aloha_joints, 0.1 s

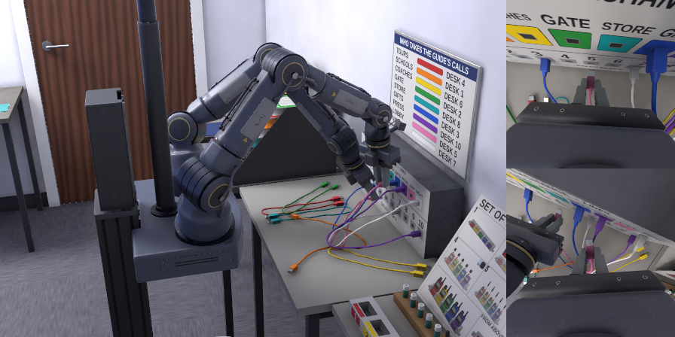R joints -29 48 -25 79 3 49 -18, 587 -89 184, 18 9 -98, 46 -89 0, 14. L joints -23 59 -5 87 -63 26 72, 610 27 86, 48 1 -88, 1 -100 0, 14. Torso joints 531. Base. Camera -91 -1559 938, 18 90 -40, 98 -21 -3
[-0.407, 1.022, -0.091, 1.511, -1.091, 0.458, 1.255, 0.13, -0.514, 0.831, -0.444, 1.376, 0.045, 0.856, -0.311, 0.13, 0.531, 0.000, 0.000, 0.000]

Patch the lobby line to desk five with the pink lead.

[-0.398, 1.034, -0.085, 1.494, -1.087, 0.460, 1.236, 0.00, -0.543, 0.847, -0.538, 1.372, 0.071, 0.848, -0.094, 0.00, 0.531, 0.000, 0.000, 0.000]
